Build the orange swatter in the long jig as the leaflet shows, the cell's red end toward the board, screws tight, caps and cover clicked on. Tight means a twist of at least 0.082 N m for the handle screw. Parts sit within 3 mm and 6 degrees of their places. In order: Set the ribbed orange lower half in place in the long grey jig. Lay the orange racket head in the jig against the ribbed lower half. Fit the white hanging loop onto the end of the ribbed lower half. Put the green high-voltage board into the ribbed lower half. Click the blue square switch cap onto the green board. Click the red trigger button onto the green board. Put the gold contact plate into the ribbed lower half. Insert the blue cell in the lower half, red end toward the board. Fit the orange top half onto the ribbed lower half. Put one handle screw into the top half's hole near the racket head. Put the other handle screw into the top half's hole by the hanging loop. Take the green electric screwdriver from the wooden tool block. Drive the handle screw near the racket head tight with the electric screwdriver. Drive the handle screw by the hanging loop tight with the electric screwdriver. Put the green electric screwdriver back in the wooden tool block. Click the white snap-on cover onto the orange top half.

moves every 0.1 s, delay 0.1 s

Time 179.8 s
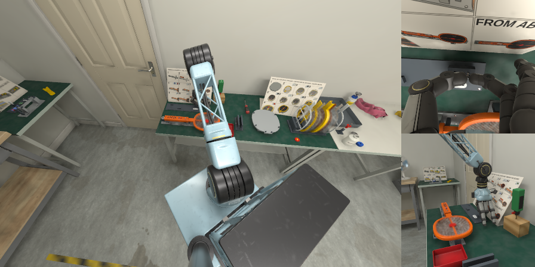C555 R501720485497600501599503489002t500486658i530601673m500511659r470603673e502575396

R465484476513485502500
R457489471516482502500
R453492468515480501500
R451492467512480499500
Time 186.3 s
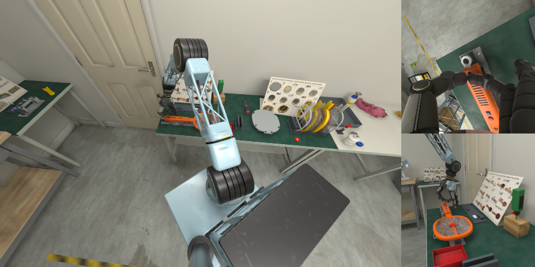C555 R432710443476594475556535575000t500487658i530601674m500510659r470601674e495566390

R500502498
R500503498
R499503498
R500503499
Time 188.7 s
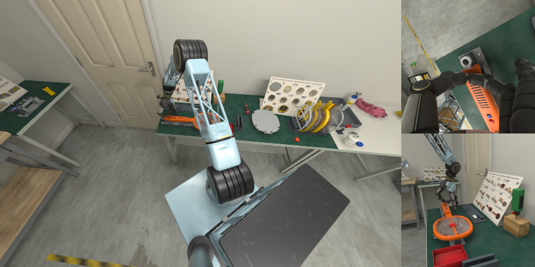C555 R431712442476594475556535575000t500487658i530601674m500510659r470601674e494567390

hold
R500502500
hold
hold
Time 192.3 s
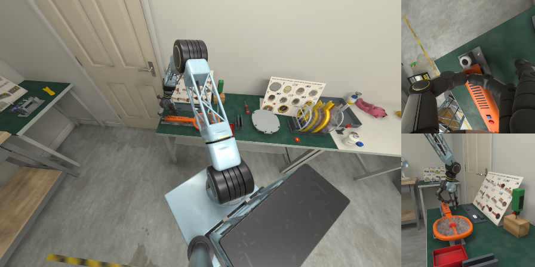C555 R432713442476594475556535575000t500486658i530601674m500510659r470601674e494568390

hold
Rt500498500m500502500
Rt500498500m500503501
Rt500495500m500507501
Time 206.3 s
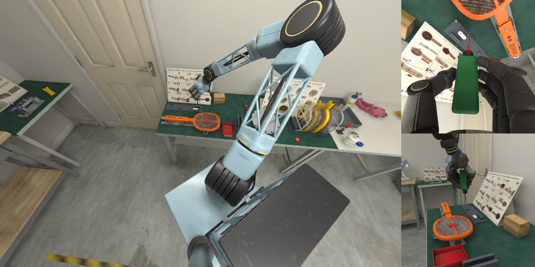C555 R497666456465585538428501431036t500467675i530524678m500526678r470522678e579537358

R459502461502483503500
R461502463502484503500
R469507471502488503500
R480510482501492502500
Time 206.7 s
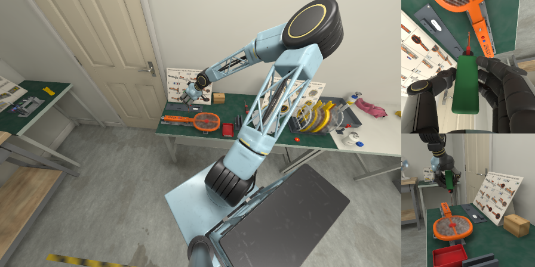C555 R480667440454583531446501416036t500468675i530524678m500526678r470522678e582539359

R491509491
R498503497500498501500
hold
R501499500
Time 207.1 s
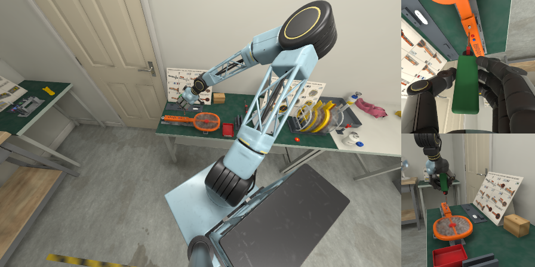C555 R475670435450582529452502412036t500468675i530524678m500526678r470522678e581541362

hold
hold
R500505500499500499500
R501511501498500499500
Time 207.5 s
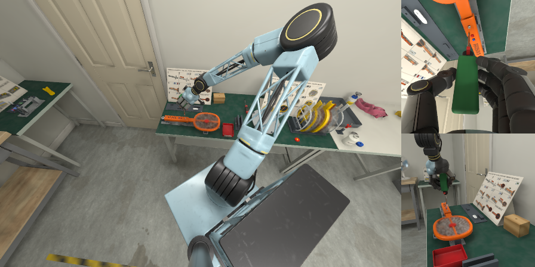C555 R475670435450582528452501412036t500468675i530524678m500526678r470522678e582542362

R500509502
hold
hold
hold
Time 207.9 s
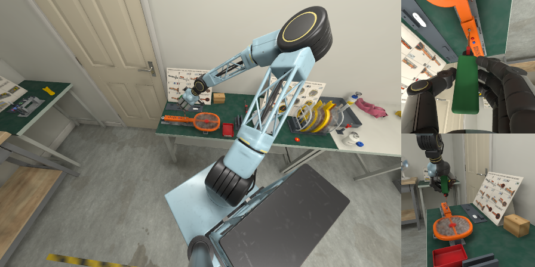C555 R475673436450583527452500412036t500468675i530524678m500526678r470522678e581544364

hold
hold
R500501499
R500503499
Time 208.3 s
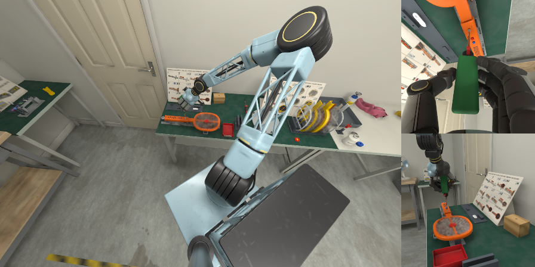C555 R475673436450583527452500412036t500468675i530524678m500526678r470522678e582543364

R500504499
R501504499
R501504499
R500504499
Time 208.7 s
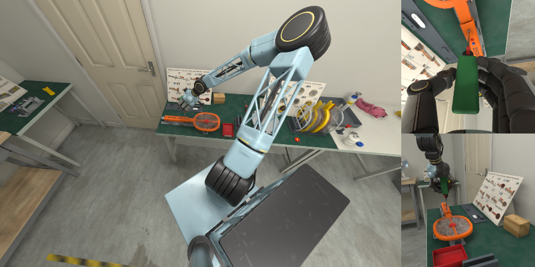C555 R475675436450582527452500412036t500468675i530524678m500526678r470522678e581543365

R500505500
R500505500
hold
hold
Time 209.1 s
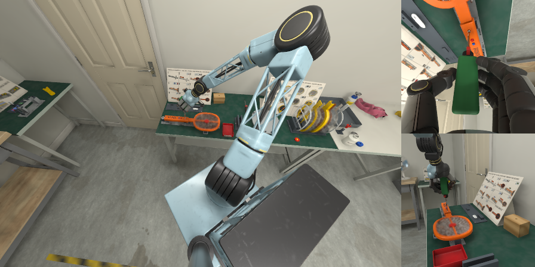C555 R475675436450582527452501412036t500468675i530524678m500527678r470522678e580543366

R500505500
hold
hold
hold
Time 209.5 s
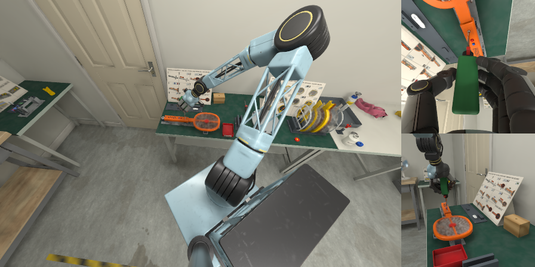C555 R475676436450582527452501412036t500468675i530524678m500527678r470522678e580543366

hold
hold
R500505500
hold
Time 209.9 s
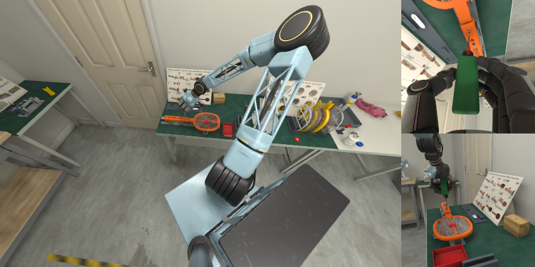C555 R475676436450582527452501412036t500468675i530524678m500527678r470522678e580543366

hold
R500505500
hold
Rt500529489i500481493r500485495
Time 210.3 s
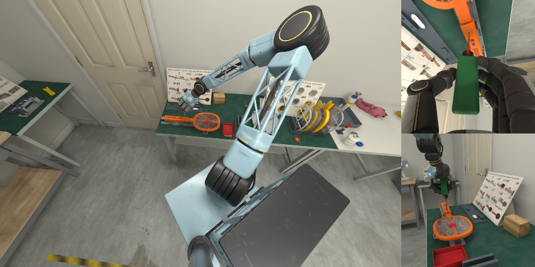C555 R475676436450582527452501412036t500468675i530524678m500527678r470522678e579543366

R500505500
hold
hold
hold
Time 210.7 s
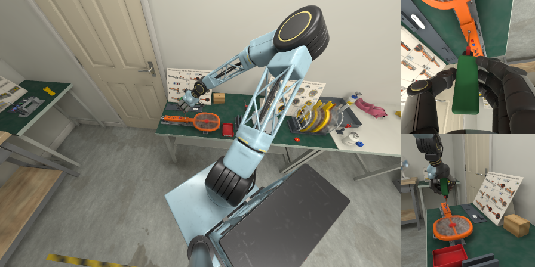C555 R475676436450582527452500412036t500468675i530524678m500527678r470522678e579543366

R500505500
hold
hold
hold
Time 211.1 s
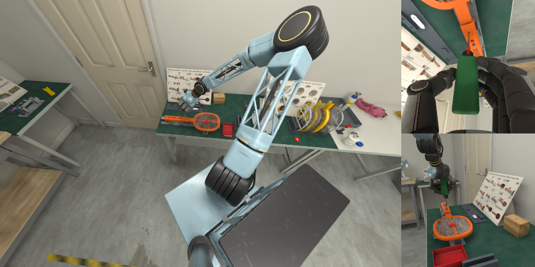C555 R475677436450582527452500412036t500468675i530524678m500527678r470522678e579543366

hold
R500505500
hold
hold
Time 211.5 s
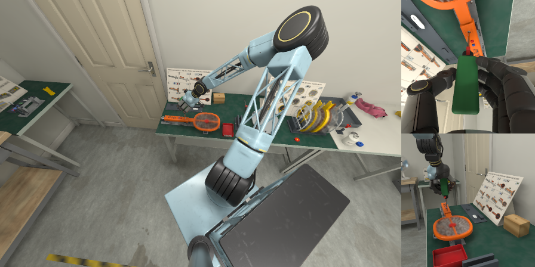C555 R475677436450582527452501412036t500468675i530524678m500526678r470522678e579544366

hold
hold
hold
R500505501
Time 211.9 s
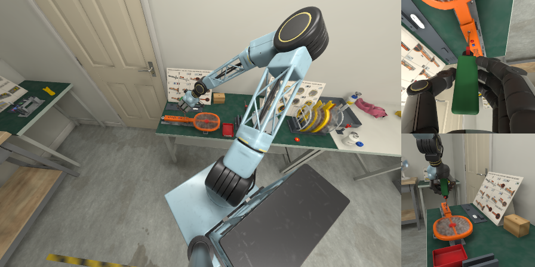C555 R475677436450582527453501412036t500468675i530523678m500526678r470522678e580544366

R500506501
hold
hold
hold
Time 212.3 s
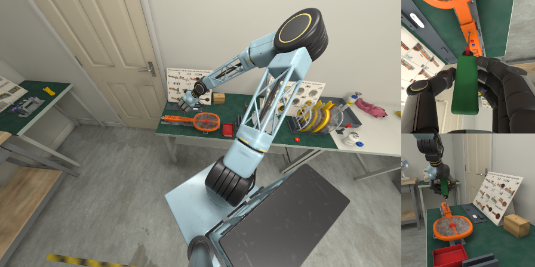C555 R475677436450582527454501411036t500467675i530523677m500526677r470522677e580545367

hold
hold
R500507500
hold
Rt500531488i500484495m500483495r500485495
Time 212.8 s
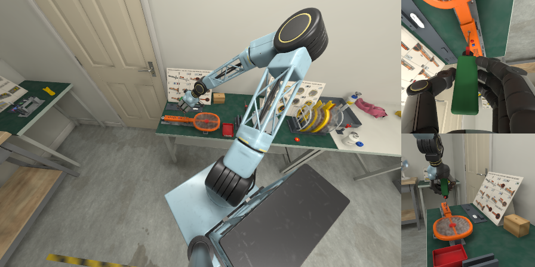C555 R475677436450582527454501411036t500467675i530523677m500526677r470522677e580545367

hold
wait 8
R500505500
R500503500499501500500
R500502501499499500500
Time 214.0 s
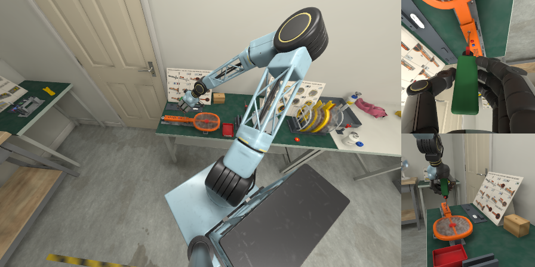C555 R475677436450582527454501411036t500467675i530523677m500526678r470522677e580544367

R501501501500496500500
R501501501500494500500
R501500501500493500500
R500498501500495501500e520521505
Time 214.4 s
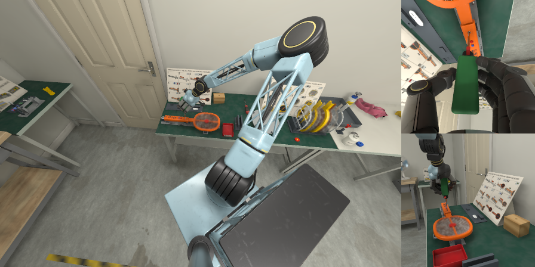C555 R475677436449583523460501408036t500468675i530524678m500526678r470522677e586550368

R500496501
R500493500
R500492499
R500492499
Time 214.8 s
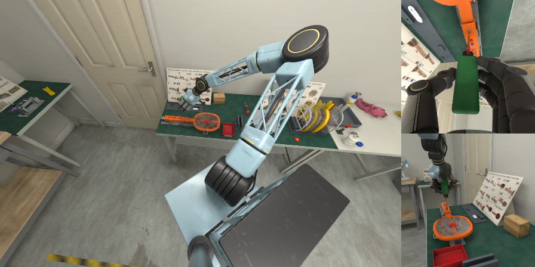C555 R475675436448582521463500407036t500468675i530524678m500527678r470522678e592555368

R500493500
R499495500
hold
hold
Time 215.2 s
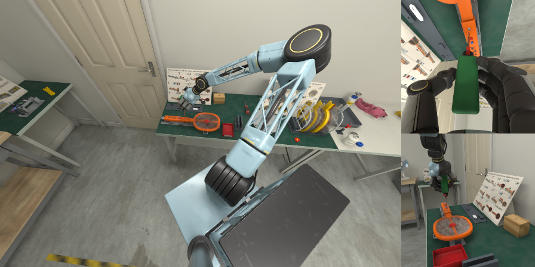C555 R475673436448582521463500407036t500468675i530524678m500527678r470522678e592554367

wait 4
R500500499
hold
hold
hold
R486495501
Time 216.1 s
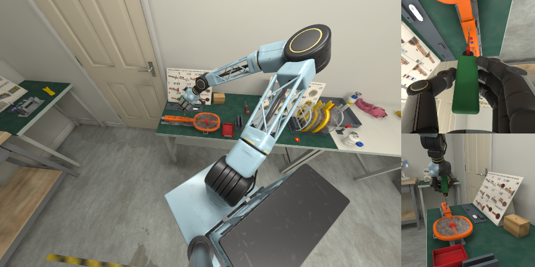C555 R475673436447582521463500407036t500468675i530524678m500527678r470522678e592554367

R470492503500500499500
R455492504
R450493505
R450493505
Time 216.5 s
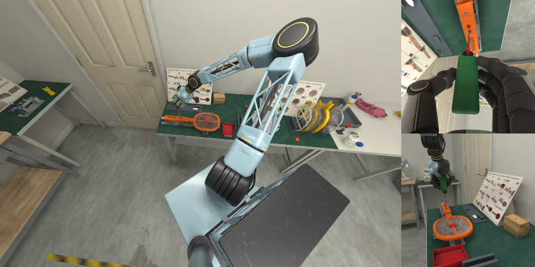C555 R462671437448583521463501407036t500468675i530524678m500527678r470522678e583551371

R449493505500500500500
R450494504
R452495504
R465500504
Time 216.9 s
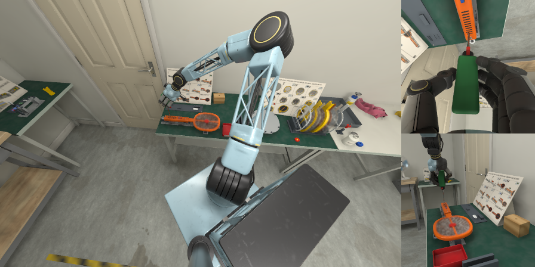C555 R441669439448583521463500407036t500468675i530524678m500527678r470522678e564549378

R478506502
R492506501t500530489i500482494
R498502500500500500500
hold
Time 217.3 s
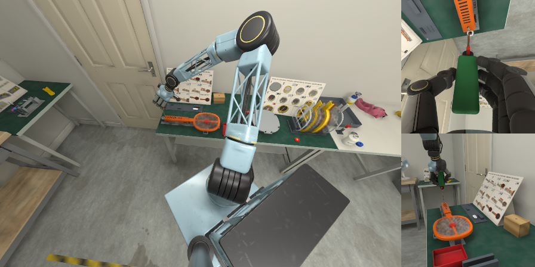C555 R433671440448583521463500407036t500468675i530524678m500526678r470522678e554550382

hold
hold
hold
R501504501e498502501
R501509501500501499500e495503503
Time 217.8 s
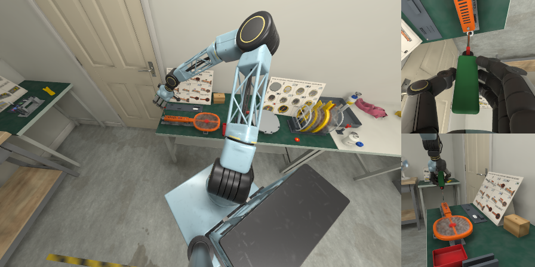C555 R433671440448583521463500407036t500468675i530524678m500526678r470522678e554550382

R500507501
hold
hold
R501499500
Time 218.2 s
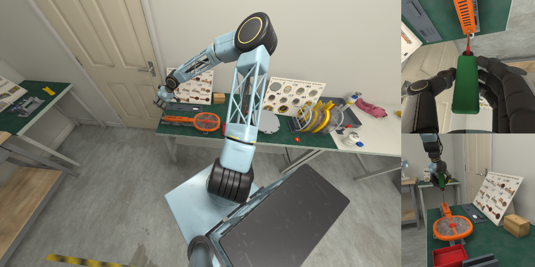C555 R433673441449584521462500407036t500468675i530523678m500526678r470522678e553551383

hold
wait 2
R500499500500500501500
hold
hold
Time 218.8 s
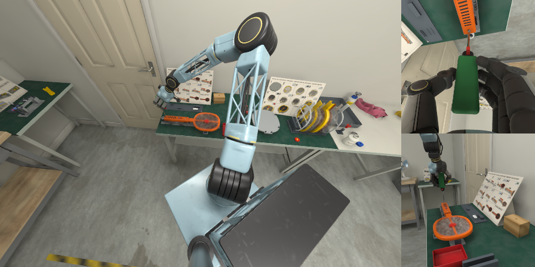C555 R433674441449583521462500407036t500468675i530523678m500526678r470522678e553551383

hold
R499501499
R499502499
R500504499
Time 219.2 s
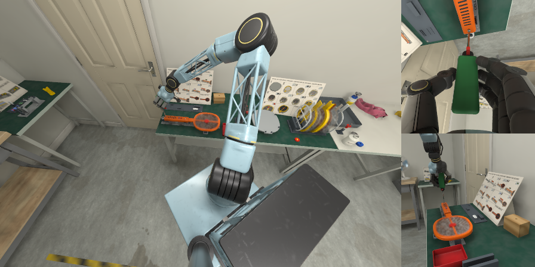C555 R433674441449583521462500407036t500468675i530523678m500526678r470522678e553551383

R500504500
R501504500
R501506500
R501507500500500499500
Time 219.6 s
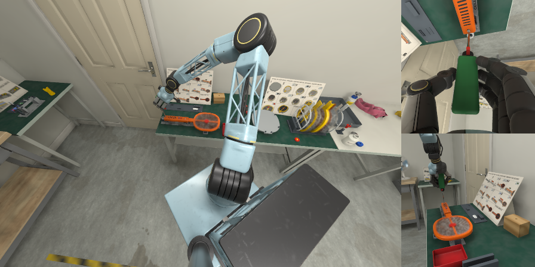C555 R432675441448583521462500407036t500468675i530523678m500526678r470522678e552551384

R501508499
hold
hold
hold
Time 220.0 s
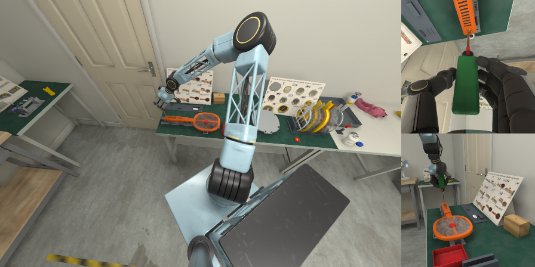C555 R433675441449583522462501407036t500468675i530523678m500526678r470522678e551550383

R500508501
hold
R500507500
hold
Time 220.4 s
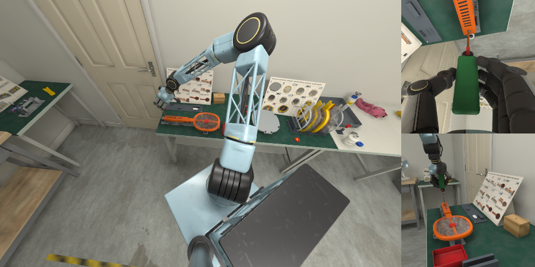C555 R433675441449583522462501407035t500468675i530523678m500526678r470522678e551551384

hold
hold
hold
hold
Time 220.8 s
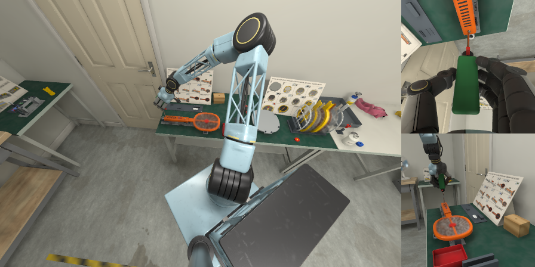C555 R433676441449583522462501407036t500468675i530523678m500526678r470522678e551551384

hold
hold
hold
hold
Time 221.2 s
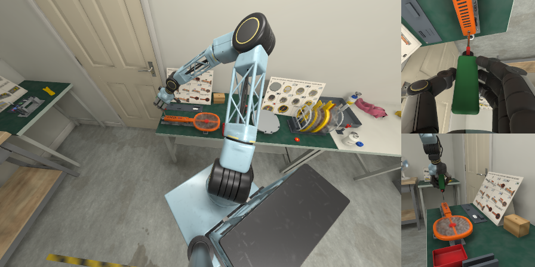C555 R433676441449583521462501407036t500468675i530523678m500527678r470522678e551551384

hold
hold
R500503500
hold
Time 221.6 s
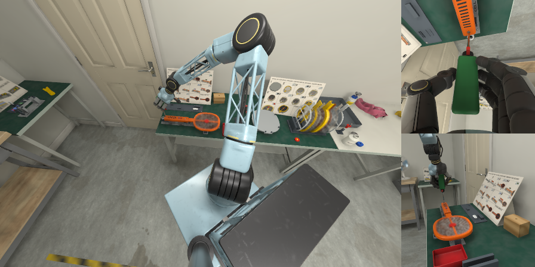C555 R433676441449583521462501407036t500468675i530523678m500527678r470522678e551551384

R500504500
hold
hold
hold
